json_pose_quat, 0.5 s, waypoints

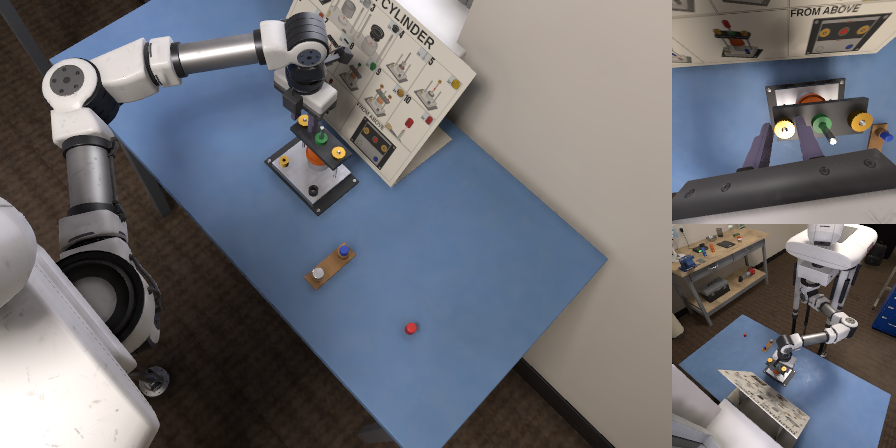R 725 133 125, 1 -1 -100, 11 -99 1, 32. Base. Camera 304 -289 1021, 32 23 -92, 72 -69 8
{"arm": {"position": [0.725, 0.133, 0.125], "rotation": [0.003, 0.998, 0.058, 0.005], "gripper": 0.032}, "base": [0.000, 0.000, 0.000]}

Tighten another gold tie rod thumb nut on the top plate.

{"arm": {"position": [0.725, 0.132, 0.125], "rotation": [0.002, 0.825, 0.565, 0.002]}}
